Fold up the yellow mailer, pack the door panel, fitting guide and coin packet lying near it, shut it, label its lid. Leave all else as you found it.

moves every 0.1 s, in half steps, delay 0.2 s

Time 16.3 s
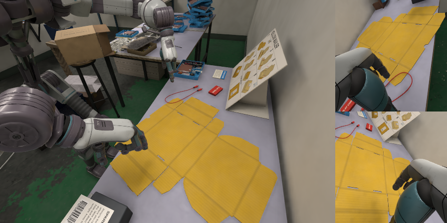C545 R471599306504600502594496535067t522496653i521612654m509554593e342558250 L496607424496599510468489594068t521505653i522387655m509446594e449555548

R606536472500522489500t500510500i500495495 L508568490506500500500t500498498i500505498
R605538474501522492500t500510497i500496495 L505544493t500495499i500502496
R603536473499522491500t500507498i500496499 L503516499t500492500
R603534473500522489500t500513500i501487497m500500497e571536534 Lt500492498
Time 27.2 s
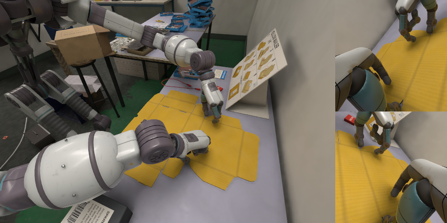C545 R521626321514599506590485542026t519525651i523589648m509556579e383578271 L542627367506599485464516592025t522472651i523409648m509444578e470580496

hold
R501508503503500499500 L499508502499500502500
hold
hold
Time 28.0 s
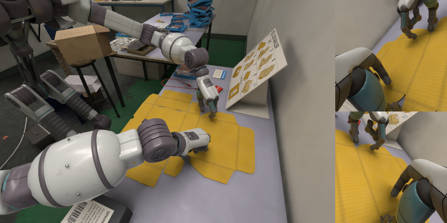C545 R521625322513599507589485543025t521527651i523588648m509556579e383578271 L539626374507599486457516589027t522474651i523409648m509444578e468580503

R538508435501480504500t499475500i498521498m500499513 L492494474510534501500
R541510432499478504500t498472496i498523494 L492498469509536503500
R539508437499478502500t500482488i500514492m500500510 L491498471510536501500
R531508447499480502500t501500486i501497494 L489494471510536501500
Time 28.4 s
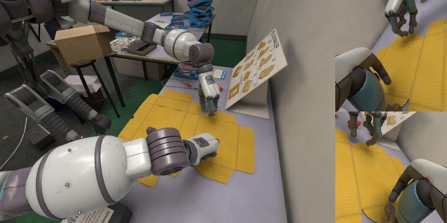C545 R527623312512599507584486552004t524541648i525576643m509555583e389575272 L539622371505599490472511595029t522476652i523409648m509444578e472576499

R522516463t501506491i501492498 L487496472512536502500
R514522479497496501500t500508496i500497499 L489496471512536502500
R505528491t500503499i500497500 L490504473510534501500e519480441
R503524499t500503499 L492508476509530503500
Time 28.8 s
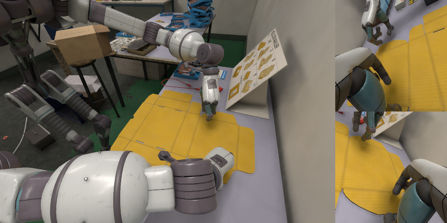C545 R534624302510599509577487563025t524525635i525587635m509554593e399573278 L537621366502600496498504600029t522476652i523409648m509444578e476573487

R499518502t500503500i500498500 L496522488506518502500
Rt500502499i500498499 L496530494
Rt501508498i502491497m500500497 L500524500
Rt501500500i500500501m500499500 L500508500
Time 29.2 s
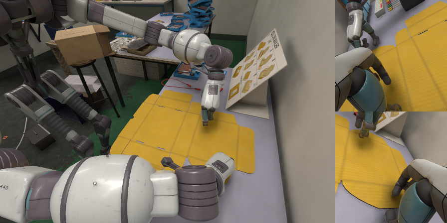C545 R535629300509599508577488563018t524531633i525584635m509555593e400574280 L535623361501600502519498598029t522476652i523409648m509444578e479571477

Rt500500501i499503501m500500501
hold
hold
hold
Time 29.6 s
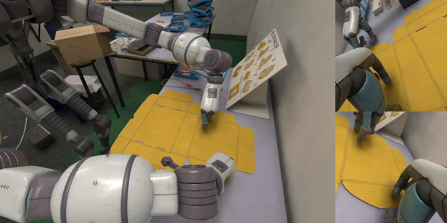C545 R535629301509599508577488563014t524533633i526582635m509554593e400574280 L535626361501600502519498598029t522476652i523409648m509444578e479572476

R498500499
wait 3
L500504500502500501500
L500524500504500499500
L501542498507500498500
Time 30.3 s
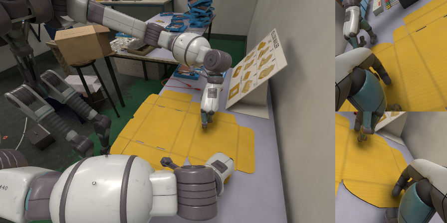C545 R535629300509599508577488563015t524533633i525584635m509554593e400574280 L535626361501600502519498598029t522476652i523409648m509444578e479572476

L498538499
hold
hold
hold
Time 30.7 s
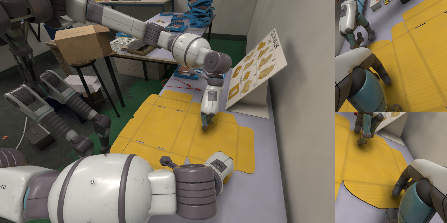C545 R534629301510599507577488563015t524533633i525584635m509554593e400574280 L535628361502600506518494598030t522477651i523410647m509444578e479572474

R506508500 L499536504
R508514501 L501538504t500500501i500498501
R510520501 L501540504
R509520503
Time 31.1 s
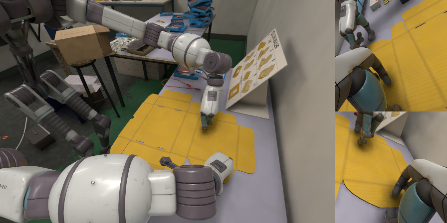C545 R534629301510599507577488563015t524533633i525584635m509554593e400574280 L535628361502600506518493598030t522477651i523410647m509444578e479572474

R512514513 L499542504
R514512520t500499500
R513512517
Rt501500500
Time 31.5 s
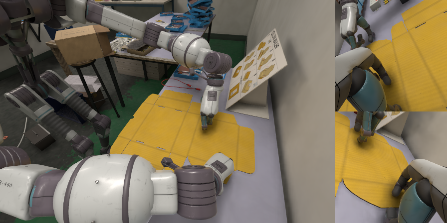C545 R535631302510599507577488563015t524533633i526584635m509554593e401575282 L535628361502600507518493598030t522477651i523410647m509444578e479572473

hold
Rt502501500
hold
R509508510
R509500512t503502500e501494496
R510492514
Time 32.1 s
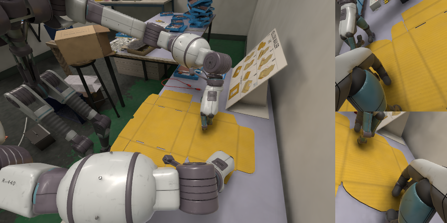C545 R536631303509599507577488563017t523531633i525584635m509554593e402575282 L535628360502600507518493598030t522478652i523410647m509444578e479572473

R512482515t504504499
R514468522
R516458531t505506497
R523458544t506507497
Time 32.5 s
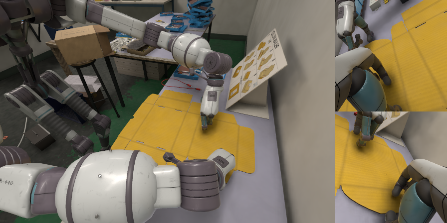C545 R536628303509599507576488563020t522529635i525584635m509554593e402574281 L535628360502600507518493598030t522478652i523411647m509444578e479572473

R527468556t506508496
R530486566t506508497
R531508568t505507498e523502519
R527530561e520508522 L501544504
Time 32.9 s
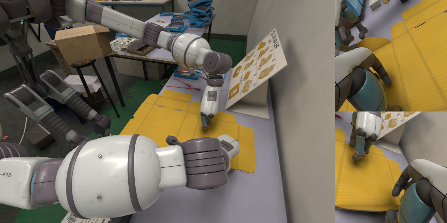C545 R539618311510599507576488564016t524532632i525584635m509554593e404570281 L535628361502600507518493598031t522479652i523411647m509444578e479572473

R525544549t502500502e517516525
R520556535t501497503e512522526
R514562526t499495504
R510544514t498495503
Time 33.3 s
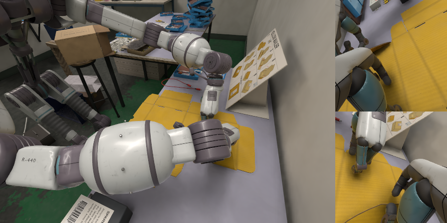C545 R543622323509599507576488563009t528539630i525584635m509554593e409571286 L535628361502600507518493598030t522478652i523410647m509444578e479572473

R507522505t498495503
Rt498495502
Rt498496502
R503500497t498496501
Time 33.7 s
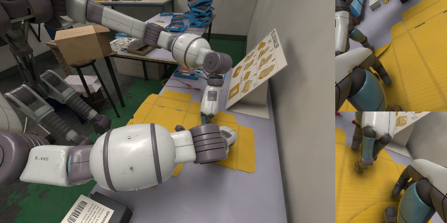C545 R544628326509599508577488563014t526535633i525584635m509554593e410575289 L535628361502600507518493598030t523478652i523411647m509444578e479572473

R500464489t498497501
R491424482
R473418475500494500500
R451442472502488501500t500501500e458476451
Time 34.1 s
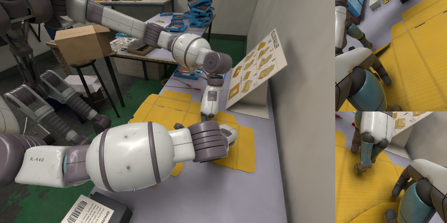C545 R543620324510599507577488563018t524530634i525584635m509554593e409572286 L535628361502600507519493598031t523478652i523411647m509444578e479572473

R425474465502482501500t500502499
R408494461501478503500
R397508461503474503500
R398508464503474503500
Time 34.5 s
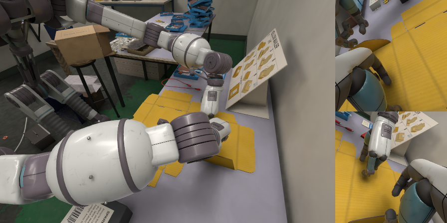C545 R530611318510599508570487570017t524532634i525584635m509554593e401569278 L535628361502600507518493598031t523478652i523411647m509444578e479572473

R400510465503474503500
R406516465501474503500e430498465
R426536470501480504500e445502476
R449558476502486505500e461512490
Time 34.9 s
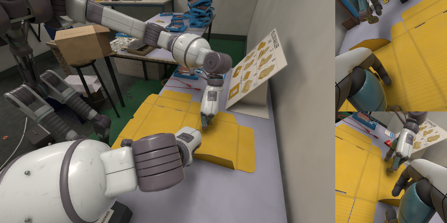C545 R509612311509599510557487581017t524532634i525584635m509554593e384571268 L535628361502600507518493598031t523478652i523411647m509444578e479572473

R475582487e480526503
R493590489
R503570499
R504538499
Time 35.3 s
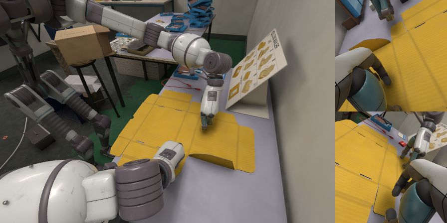C545 R499624306507599511550487586017t524532634i525584635m509554593e375573264 L535628361502600507518493598031t523478652i523411647m509444578e479572473

R506520502
R506518502
R509516510
R513510517
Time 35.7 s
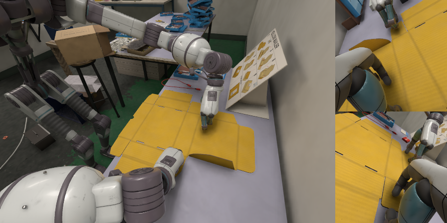C545 R499631307506599511550487586017t524532634i525584635m509554593e375577266 L535628361502600507518493598031t523478652i523411647m509444578e479572473

hold
Rt501501500
hold
hold
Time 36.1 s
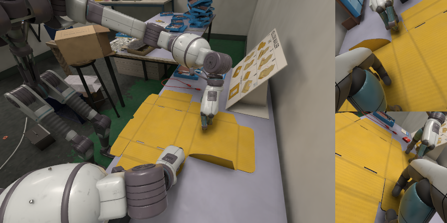C545 R499631309506599510550488586017t524531633i525584635m509554593e376577267 L535628361502600507518493598031t523479652i523411647m509444578e479572473

R508504507t501502500
R509498510500500500500
R509490510
R507482509t501504498
R509472512t501505498
R512466515t501506497
